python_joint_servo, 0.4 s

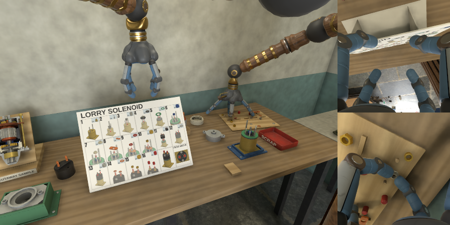R joints 27 77 -120 73 -95 58 -100, 739 -159 9, 0 0 -100, 87 -49 0, 10, tips 0 -14 163, 139 0 164, 0 16 163, -139 0 163. L joints 81 98 -98 125 -88 79 -14, 519 425 328, -1 0 -100, 54 -84 0, 86, tips 0 52 179, 53 0 179, 0 -53 179, -53 0 179. Torso joints 455. Base. Camera -191 553 569, 86 -28 -43, -32 -95 -3
right.servo_j([0.469, 1.348, -2.086, 1.268, -1.651, 1.019, -1.748])
right.gripper.move(0.010)
right.move_thumb(0.000, -0.014, 0.163)
right.move_index(0.139, 0.000, 0.164)
right.move_middle(0.000, 0.016, 0.163)
right.move_ring(-0.139, 0.000, 0.163)
left.servo_j([1.411, 1.712, -1.705, 2.182, -1.530, 1.381, -0.240])
left.gripper.move(0.086)
left.move_thumb(0.000, 0.052, 0.179)
left.move_index(0.053, 0.000, 0.179)
left.move_middle(0.000, -0.053, 0.179)
left.move_ring(-0.053, 0.000, 0.179)
torso.move(0.455)
base.move(0.000, 0.000, 0.000)

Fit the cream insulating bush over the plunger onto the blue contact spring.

right.servo_j([0.483, 1.381, -2.077, 1.311, -1.641, 1.037, -1.733])
right.gripper.move(0.000)
right.move_thumb(0.000, -0.010, 0.160)
right.move_index(0.127, 0.000, 0.172)
right.move_middle(0.000, 0.009, 0.159)
right.move_ring(-0.127, 0.000, 0.171)
